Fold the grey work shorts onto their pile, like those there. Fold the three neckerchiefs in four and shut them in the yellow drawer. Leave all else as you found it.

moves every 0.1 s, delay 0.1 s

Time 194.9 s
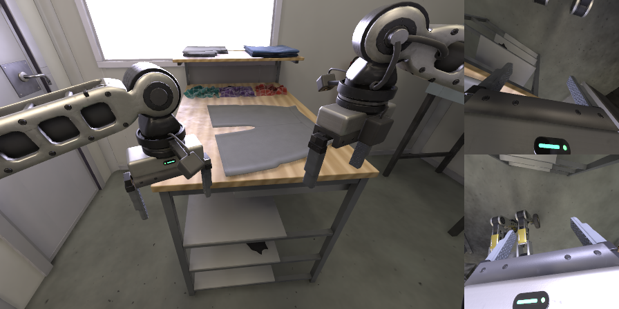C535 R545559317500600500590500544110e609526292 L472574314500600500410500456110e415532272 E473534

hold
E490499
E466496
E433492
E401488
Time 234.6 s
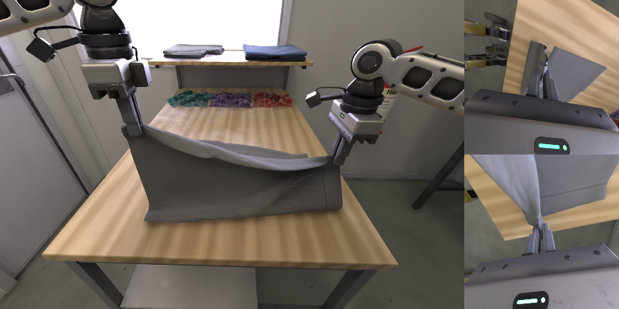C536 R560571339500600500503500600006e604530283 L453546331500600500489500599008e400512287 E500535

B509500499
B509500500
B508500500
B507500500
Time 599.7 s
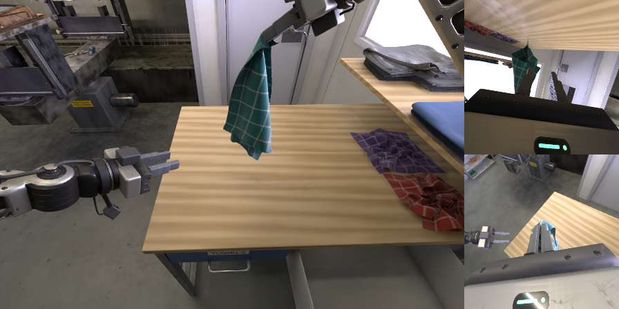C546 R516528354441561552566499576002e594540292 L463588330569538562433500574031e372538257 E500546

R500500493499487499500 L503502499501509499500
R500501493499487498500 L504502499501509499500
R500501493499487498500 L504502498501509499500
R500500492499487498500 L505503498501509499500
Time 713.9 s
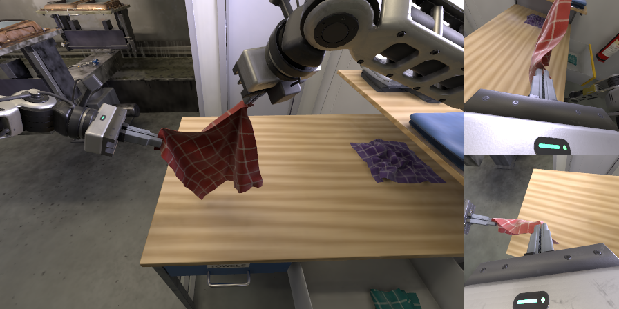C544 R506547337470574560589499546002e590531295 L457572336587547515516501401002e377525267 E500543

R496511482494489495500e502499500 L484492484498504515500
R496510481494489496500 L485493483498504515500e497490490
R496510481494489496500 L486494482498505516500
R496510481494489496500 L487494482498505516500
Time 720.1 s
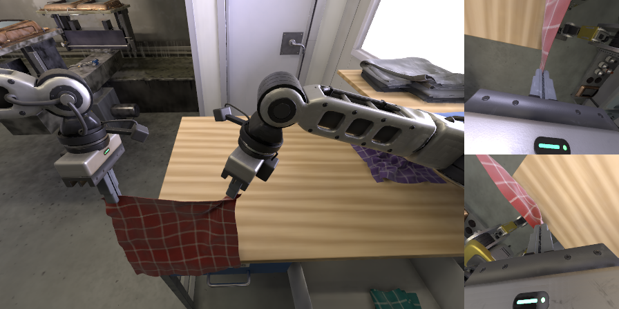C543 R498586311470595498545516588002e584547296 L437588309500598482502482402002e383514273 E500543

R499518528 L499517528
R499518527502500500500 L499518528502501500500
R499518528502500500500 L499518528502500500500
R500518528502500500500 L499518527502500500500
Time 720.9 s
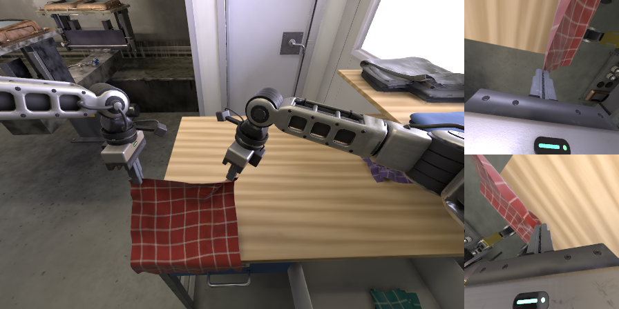C544 R498601335470595503545511589002e578552297 L437603333500599487502487401002e395520287 E500543

R499516529504500500500 L499516530504500500500
R499515530504500501500 L499515530505500500500
R499515530504500500500 L499514530505500500500
R500514530505500500500 L499513530505500500500
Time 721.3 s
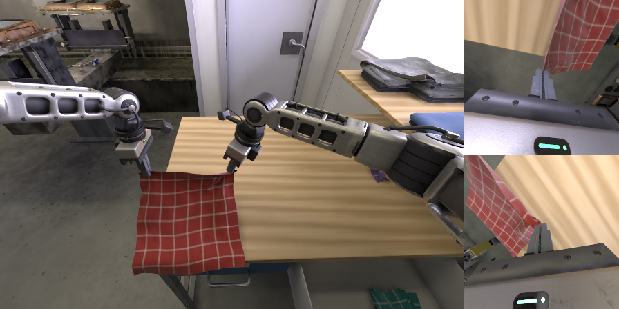C544 R497609349470595509545506589002e570554299 L437611348500600494502494400002e402527294 E500543

R499512527505500500500 L499512527504500500500
R500510524 L499511523503500500500
R500507518503500500500 L500508518503500500500
R500505513 L500505513
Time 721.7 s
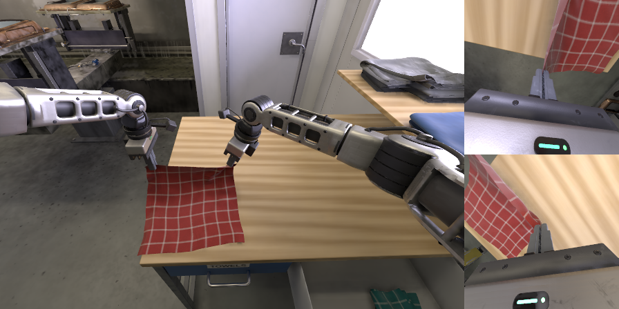C544 R497613359470594513545502589002e565555300 L436615357501600498502498400002e408531297 E500543

L500502507
R500501502
hold
hold
hold
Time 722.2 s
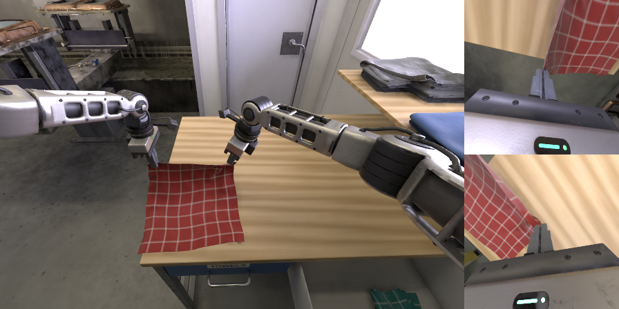C544 R497614361470594515545501589002e563555300 L437616359501600499502499400002e410533298 E500543

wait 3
R500500496501500501500 L500501496501500501500
R500501492 L501501491502500501500
R501502487501501502500 L501501485503500500500
R502502484501501503500 L502502480503499499500e484489491
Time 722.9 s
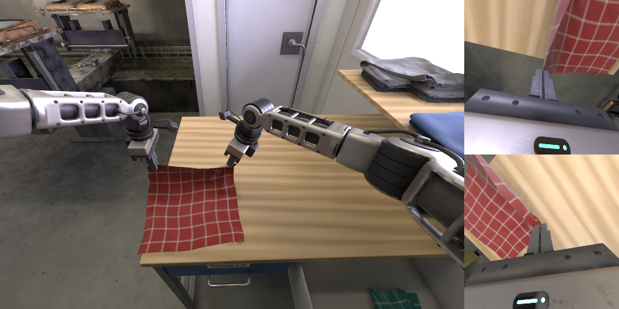C544 R497614359469594516545500589002e565556299 L437616357500600501502501400002e408532297 E500543

R503504480501500503500e522503494 L502503475503499500500
R503505477501500503500 L503503473504499500500
R502505475501500504500 L503504472504499500500e479497485
R501506475502500504500 L502505472504499500500e478504484
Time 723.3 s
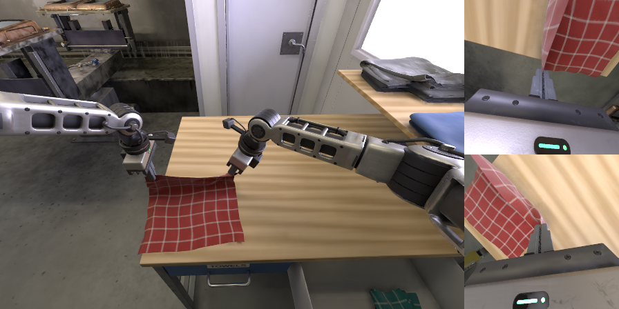C544 R498616350465592518546500589002e574558297 L438617346500600507503507400002e401527293 E500543

R502506476502500503500 L502506472504499500500e481503485
R502507476501501503500 L502507472504499500500e484503486
R502509475501501503500 L502508472504499500500e482508484
R501508476502500503500 L502507473504499500500e485507486
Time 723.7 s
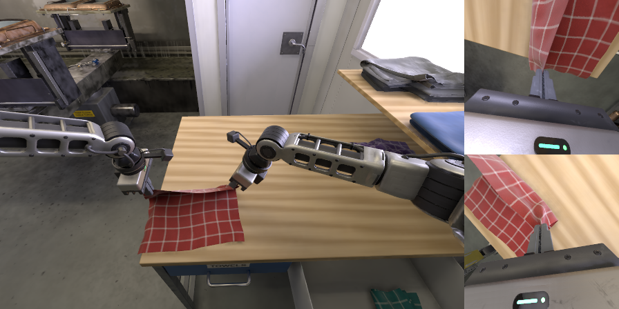C544 R499618339460589521547501588002e582561292 L438619334500599513505513401002e393528287 E500543

R501508476502500503500 L502509473504499500500
R502511477501500503500 L502511473504499500500e488509488
R502512478501500503500e507507493 L502511474504499500500e487515485
R501514477502500504500e511510486 L502512474504499500500
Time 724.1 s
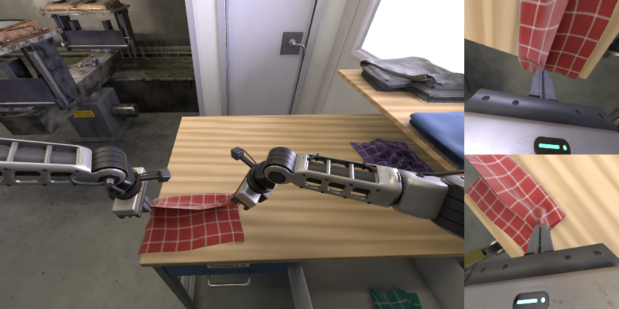C544 R500622329456587523547500588002e588564287 L439623323500598519506519402002e387531281 E500543

R502515478502501504500 L501514475504499500500
R502516478502501504500 L502515475504499500500
R501517479502500503500 L502517476504499500500
R501518480501500503500 L501517477504500499500
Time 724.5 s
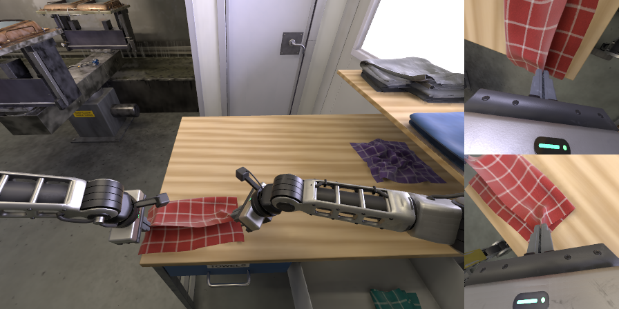C544 R500629320452584526548500588002e592570281 L440630312499597525508525404002e383537276 E500543

R501517483501500502500 L501516480504500499500e496517490
R501515485501500502500 L502514483503499500500e496518490
R501512489501500502500 L501511488
R501509493 L500508491501500500500
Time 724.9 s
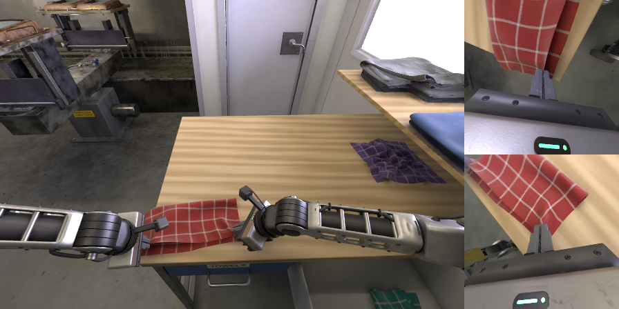C544 R500636313449582527548501588002e595575275 L440636304500596530509529405002e382544272 E500543

R501505496 L500505496
hold
R500500500
hold
hold
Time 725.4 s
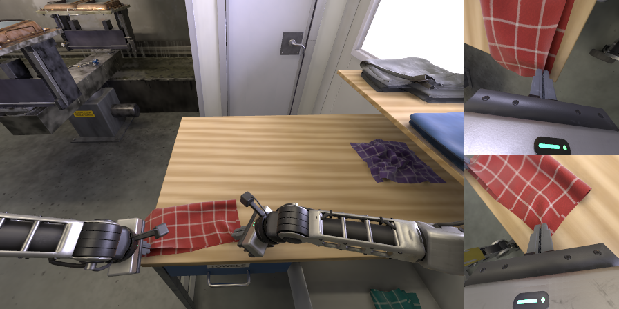C544 R501638311449581528548501588002e595576273 L440638302500595530509530405002e381546272 E500543

hold
R500501500 L500500498501500500500
R501502499501500500500 L500501496
R501503498 L500501495
R501503498 L500501497
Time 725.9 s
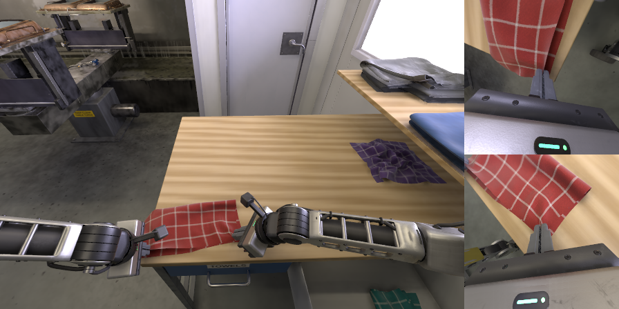C544 R501638311449581528548500588002e595576273 L440638301500595531509531405002e381547271 E500543

L500501498
L500500499500500501500
hold
L500500500
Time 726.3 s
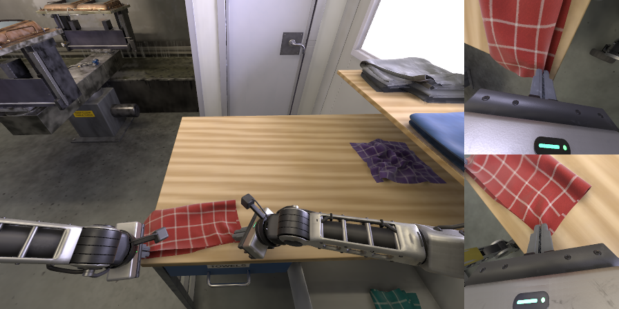C543 R501639311449581529548500588002e595576272 L440639300499595531509531405002e381547271 E500543

R500501500500501500510 L500500500500500500510
R500501500500501500508 L500500500500500500507
R500500500500500500500
R500500500500500500497
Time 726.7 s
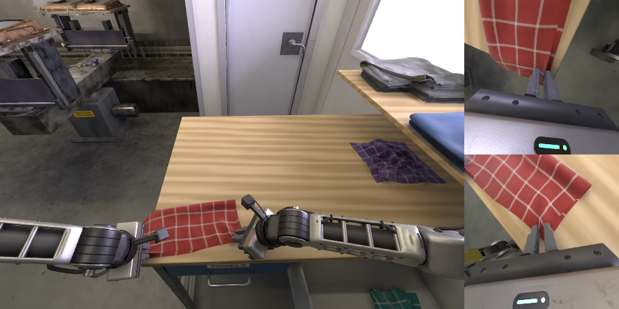C544 R501639311449581529549500587010e595577272 L440639300499595531509531405007e381547271 E500543

hold
R500500500500500500503
R500500501500500500511 L500500500500500500506
hold
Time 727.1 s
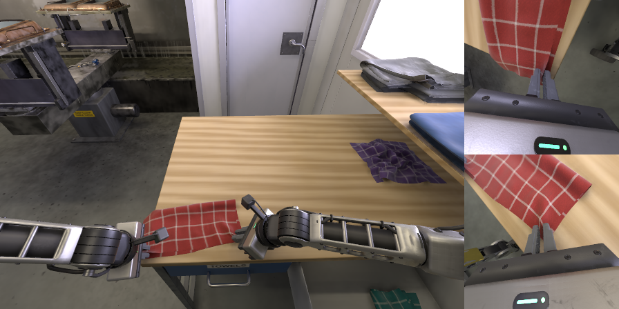C544 R501639311449581529549500587017e595577272 L440639300499595531509531405010e381547271 E500543

R500500500500500500509 L500500499500500500506
hold
R500501500
hold
hold
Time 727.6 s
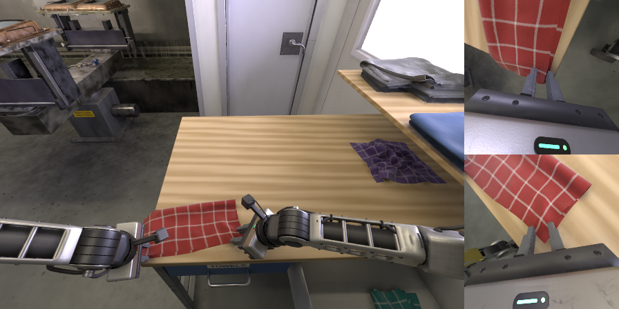C544 R501639311449581529549500587026e595577272 L440639300499595531509531405019e381547271 E500543

L499495500499498498503
L498490499498496496509
L496485498497494494500
L496483498495493492504
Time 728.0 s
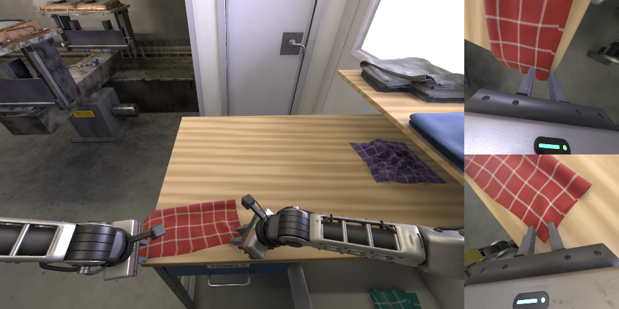C543 R501639311449581529549500587026e595577272 L440636300501596529513529405028e380546269 E500543

L495488499494491490500
L493495499493490489500
L491499500493490489500
L491500502493490489505
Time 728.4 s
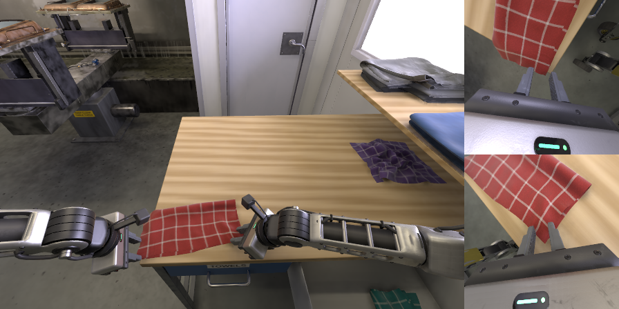C543 R501639311449581529549500587026e595577272 L437632299512597521530517406032e375541262 E500543

L491500503493489488500
L491500504493489488500
L490500505493489489500
L490500505493489489505
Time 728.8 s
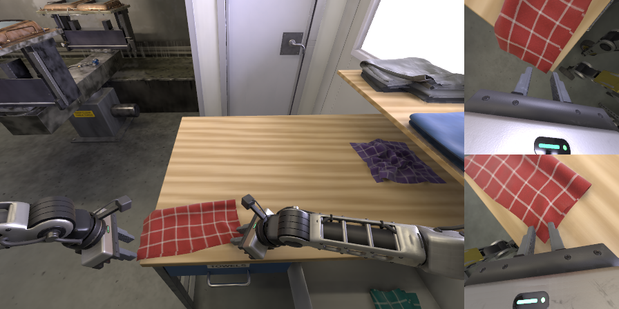C543 R501639311449581529549500587026e595577272 L433632301526596514546501411037e372539256 E500543

L490500505493489488500
L490501505493490488503
L491500506493490489500
L492500507493489489500
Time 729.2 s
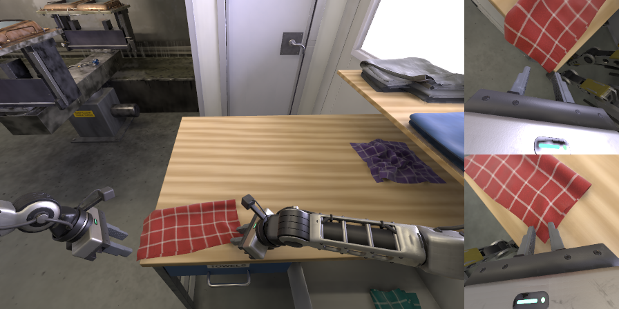C543 R501639311449581529549500587026e595577272 L429632303540591509558483420045e371539252 E500543

L493500506492489488500
L494500505492489488505
L495499505493489488500
L496500505493489489500
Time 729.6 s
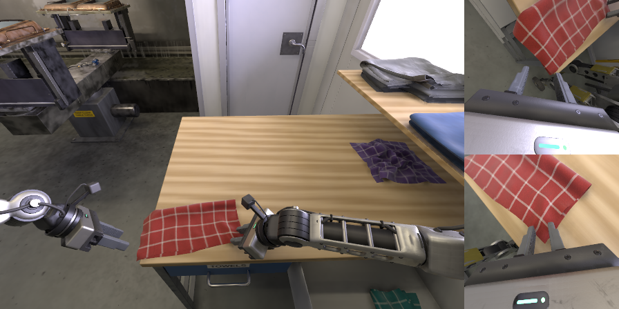C544 R501639311449581529549500587026e595577272 L426631306554584507565464433050e371540252 E500543

L497501505493489489500
L498501504493490488500
L498502504493490488500
L498503505493489488500
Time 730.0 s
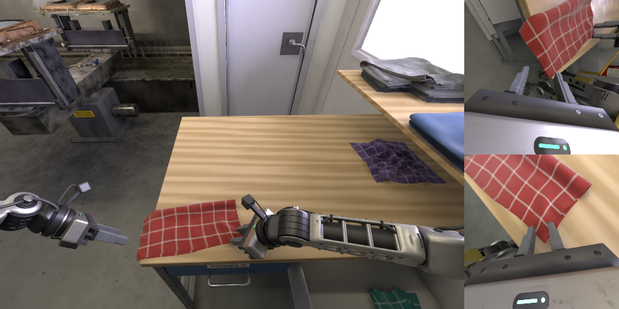C543 R501639311449581529549500587026e595577272 L424632308566575508567447448050e371542252 E500543

L498504505493489489500
L498505504493489489503
L498507504493489488500
L498508504493489488500
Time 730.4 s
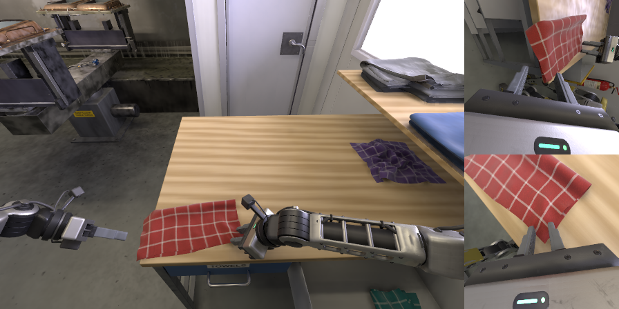C543 R501639311449581529549500587026e595577272 L424634310576564512564431466053e372546253 E500543

L498508504493489489500
L499508505493489489500
L499509505493490489500
L499509504494490489500
